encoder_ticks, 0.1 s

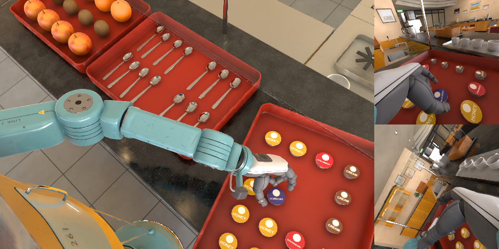R joints 2 21 63 134 88 -86 81, 337 -385 247, 54 84 8, 82 -49 -30, 96, tips 15 -12 123, 21 106 124, 4 106 125. L joints 77 -21 -86 48 58 -42 67, 477 -288 44, -18 -50 -85, -94 34 0, 38, tips 15 -11 124, 15 -83 125, 6 -43 74. Torso joints 496. Camera 263 -276 720, 28 36 -89, 67 -74 -9
2073,2290,2762,3572,3048,1064,2967,96,15,-12,123,21,106,124,4,106,125,2920,1810,1074,2596,2712,1567,2806,38,15,-11,124,15,-83,125,6,-43,74,496

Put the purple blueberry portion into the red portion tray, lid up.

2072,2288,2761,3573,3047,1065,2965,96,15,-12,123,21,106,124,4,106,125,2980,1860,1078,2709,2726,1512,2869,59,14,5,124,15,-99,125,6,-43,74,497
